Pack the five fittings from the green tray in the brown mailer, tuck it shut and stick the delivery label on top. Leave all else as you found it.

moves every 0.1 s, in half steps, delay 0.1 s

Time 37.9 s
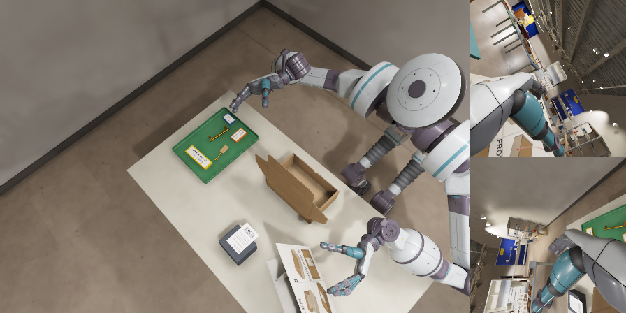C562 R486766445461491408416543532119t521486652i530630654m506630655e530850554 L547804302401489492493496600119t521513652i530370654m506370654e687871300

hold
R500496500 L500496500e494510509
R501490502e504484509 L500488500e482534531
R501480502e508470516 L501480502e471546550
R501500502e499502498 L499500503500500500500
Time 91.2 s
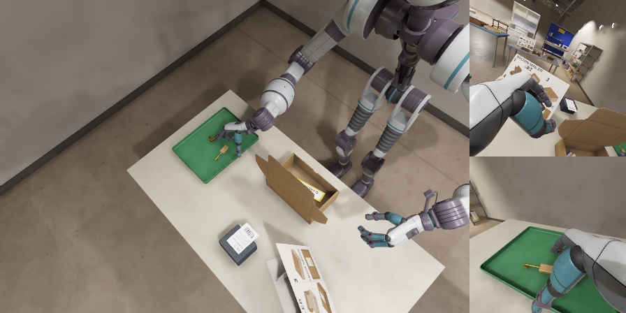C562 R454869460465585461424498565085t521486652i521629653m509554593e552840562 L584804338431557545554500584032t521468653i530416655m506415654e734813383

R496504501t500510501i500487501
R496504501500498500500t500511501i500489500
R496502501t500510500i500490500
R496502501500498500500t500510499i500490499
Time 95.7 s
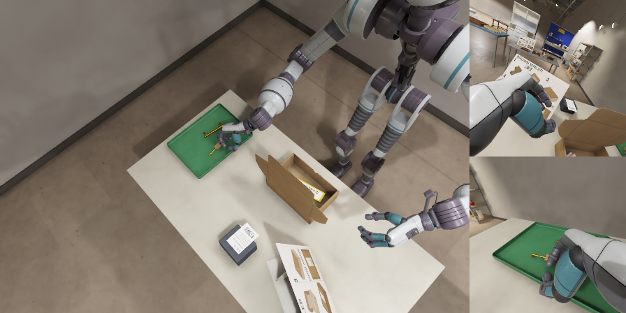C562 R451871461466585459421498561004t524535634i528565636m509554593e551839564 L584804338431557545554500584032t521468653i530416655m506415654e734813383

Rt500507500
Rt500507499
Rt500507499
Rt500506500
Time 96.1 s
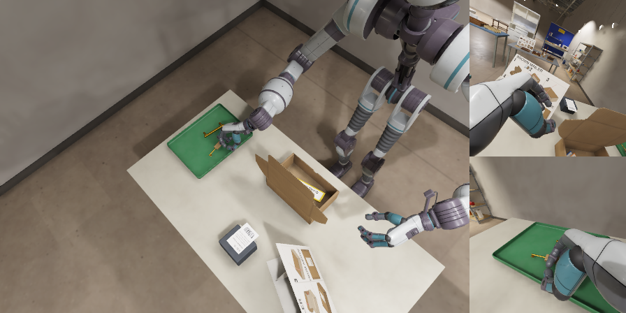C562 R451871461466585459421498561000t524543633i528565636m509554593e551839564 L584804338431557545554500584032t521468653i530416655m506415654e734813383

Rt500505500
Rt500505500
Rt500501500
Rt500502499i501497499m500500499
R500502500500498500500m500500498
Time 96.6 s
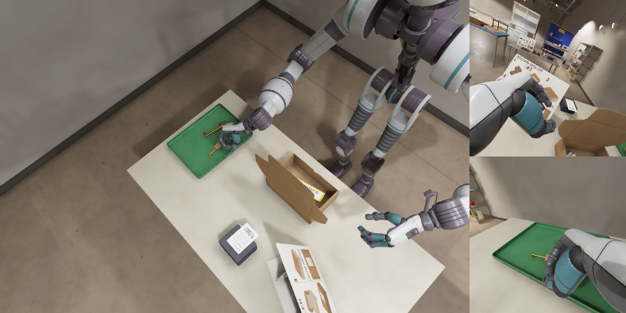C562 R451871461466585459421498561000t524548634i528566636m509554593e551839564 L584804338431557545554500584032t521468653i530416655m506415654e734813383

R501502497t500498499i500502499
R504502495500498500500t500492500i498510500m499500500
R508502490500496500500t500488502i498515500m500500501
R508502487500496500500t500490500i498513500m500500502
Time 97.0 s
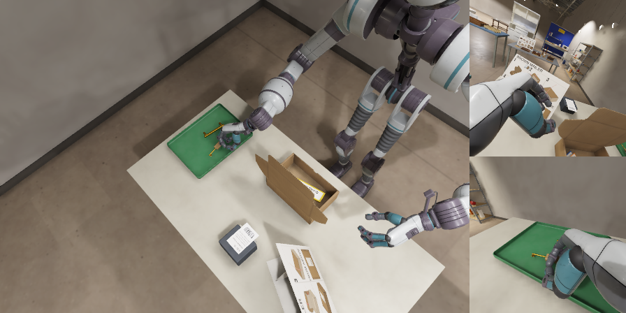C562 R452871460467585459420498560000t524546633i528568635m509554591e551839564 L584804338431557545554500584032t521468653i530416655m506415654e734813383

R509502484500494500500m500500501
R511504483500494500500
R512506485500494500500
R510506486500494500500
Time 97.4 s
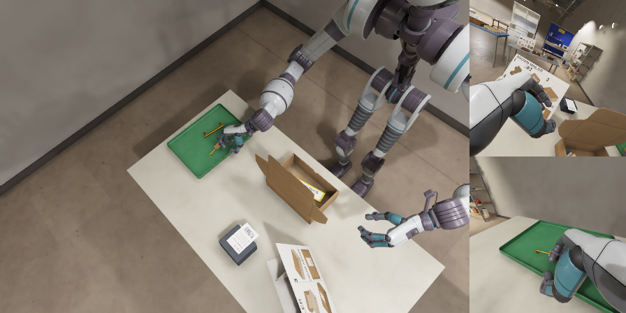C562 R454872457469585458418498557011t524536633i526581635m508554593e552839563 L584804338431557545554500584032t521468653i530416655m506415654e734813383

R508512490500494500500
R506518491e499498503
R507524493
R507520493
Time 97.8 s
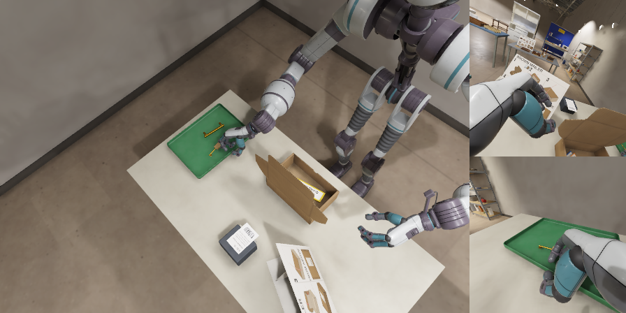C562 R456875454470585457416498554011t524536633i526581635m508554593e552839563 L584804338431557545554500584032t521468653i530416655m506415654e734813383

R514516488
R517506482
R523506477
R525506476
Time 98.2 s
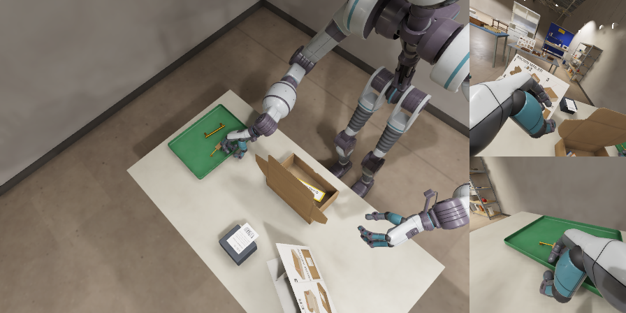C562 R458877452470585456416498554011t524536633i526581635m508555592e554841561 L584804338431557545554500584032t521468653i530416655m506415654e734813383

R523504477
R522504478t500498500i500501500m500500502e505506489
R516502485t500494501i499505500
R509498492t500491502i499508500
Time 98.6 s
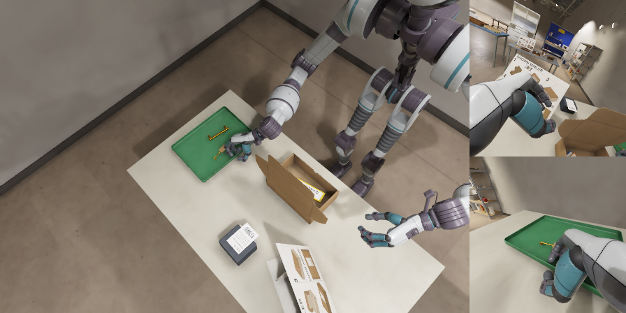C562 R463878448470585457416498554012t524536633i526581635m508555592e555842558 L584804338431557545554500584032t521468653i530416655m506415654e734813383

R502486496t500492500i499508500m500499502
R498474501t500495500
R495472503t500498499
R496482505m500500499
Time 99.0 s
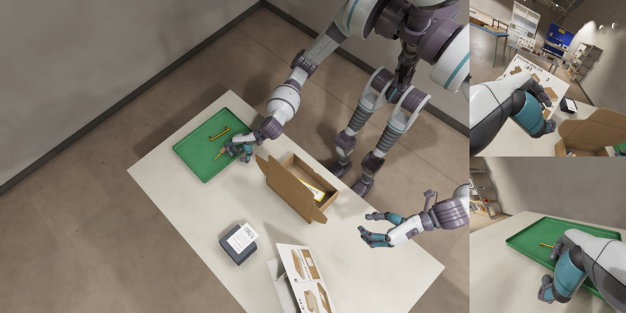C562 R464875447470585456416498554025t524527634i525590635m508554594e555842558 L584804338431557545554500584032t521468653i530416655m506415654e734813383

hold
R498498501
hold
hold
R496500505
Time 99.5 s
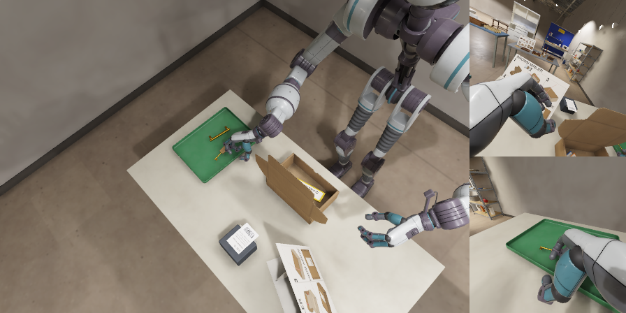C562 R463872447470585456416498554026t524526633i525590635m508554593e555842558 L584804338431557545554500584032t521468653i530416655m506415654e734813383

R489500512
R477500523
R469500533500502500500e487488523
R463502539e484486527
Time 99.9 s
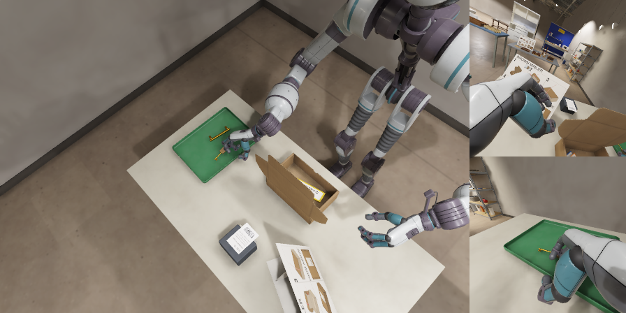C562 R461872450470585456416498554026t524526633i525590635m508554593e554841560 L584804338431557545554500584032t521468653i530416655m506415654e734813383

R462502540500502500500e488486525
R460500538500504500500e488486522
R465500535
R476502525
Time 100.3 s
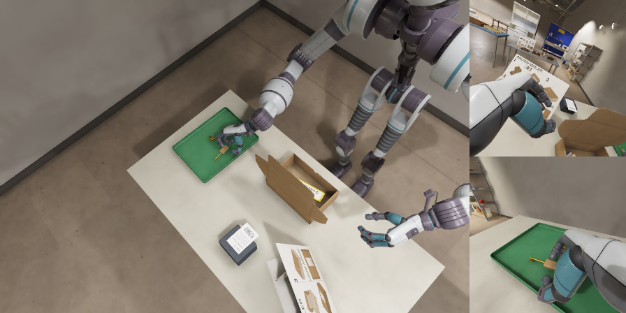C562 R452872458469585457417498556026t524526633i525590635m508554593e551838565 L584803338431557545554500584032t521468653i530416655m506415654e734813383

R484500515
R493498507
hold
hold
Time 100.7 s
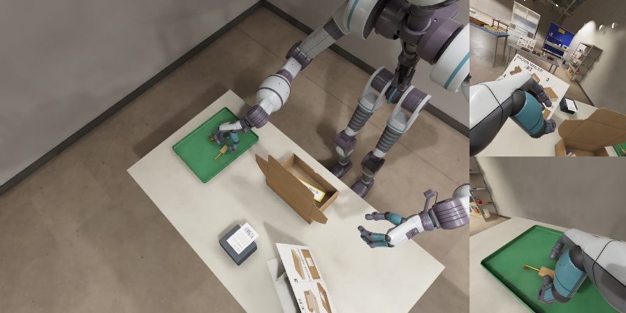C562 R449872462469585457417498556026t524526633i525590635m508554593e550837567 L584804338431557545554500584032t521468653i530416655m506415654e734813383

hold
R499502498
R498506497
R495508496500502500500
R495508496
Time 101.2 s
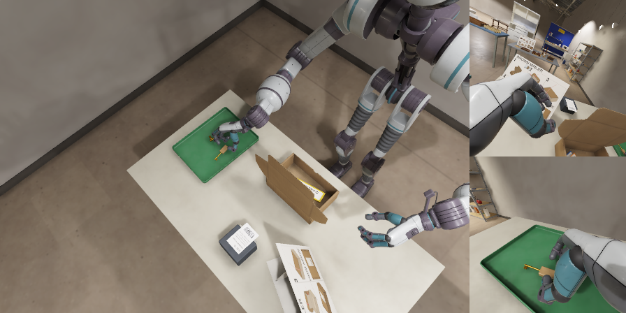C562 R449873462469585457417498556026t524526633i525590635m508554593e550837567 L584804338431557545554500584032t521468653i530416655m506415654e734813383

R496508498
R498508497
R498508497
R498508497
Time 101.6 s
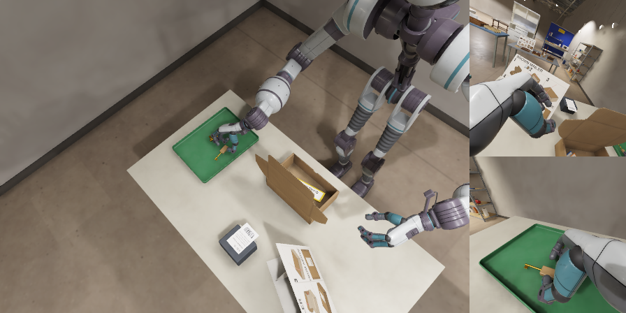C562 R448875461469585457418498557026t524526633i525590635m508554593e550838565 L584804338431557545554500584032t521468653i530416655m506415654e734813383

R496508498
R499510498
R500512500
R500512500
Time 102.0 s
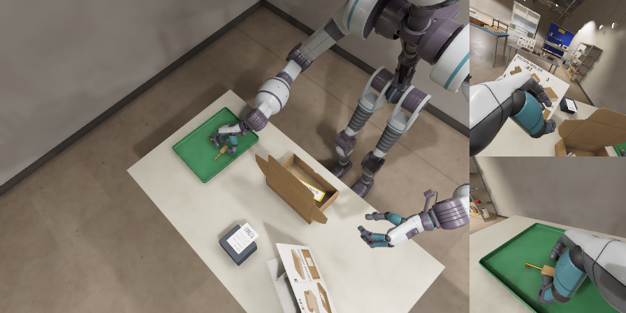C562 R447876461469585457418498557026t524526633i525590635m508554593e550838564 L584804338431557545554500584032t521468653i530416655m506415654e734813383

R500512500
R500512500
R500512500e499500503
R500500500
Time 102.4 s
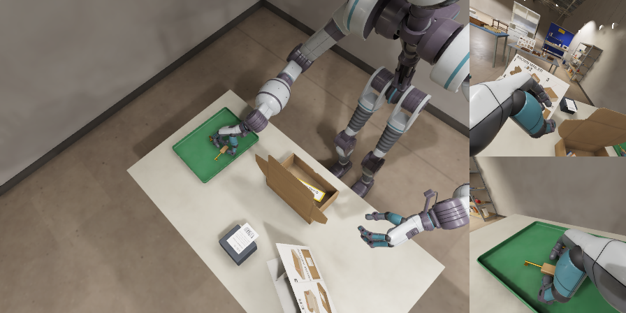C562 R447878461468585457418498557026t524526633i525590635m508554592e551838564 L584804338431557545554500584032t521468653i530416655m506415654e734813383

hold
hold
Rm500501501
hold
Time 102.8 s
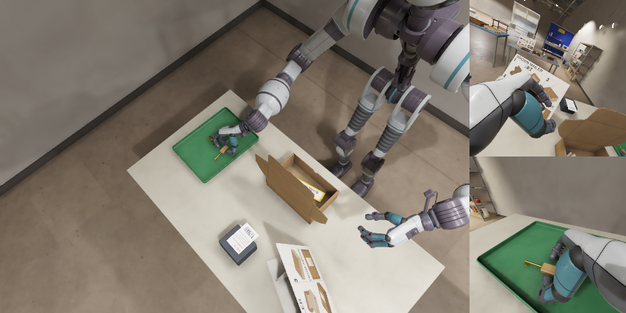C562 R447878461469585458418498557026t524526633i525590635m508554593e550838564 L584804338431557545554500584032t521468653i530416655m506415654e734813383

hold
R500504500
Rt500502500i500498500
R500506500t500505500i501495500
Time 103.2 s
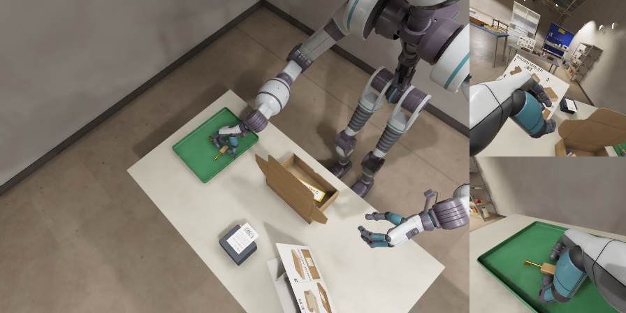C562 R447878461469585458418498557026t524526633i525590635m508555593e550838564 L584804338431557545554500584032t521468653i530416655m506415654e734813383

hold
Rt500504500i501495500
Ri500495500m500500501
Ri500495500
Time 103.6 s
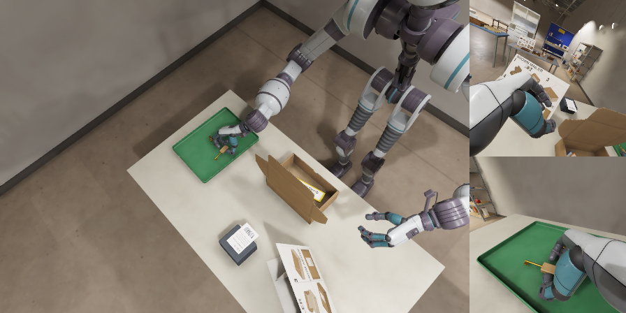C562 R447878461469585458418498557019t524531633i526585635m508555592e550838564 L584804338431557545554500584032t521468653i530416655m506415654e734813383

R500504500t500502500i500495500
Rt500503500i501495500m500500501
Rt500504500i501495500
Rt500504500i501495500
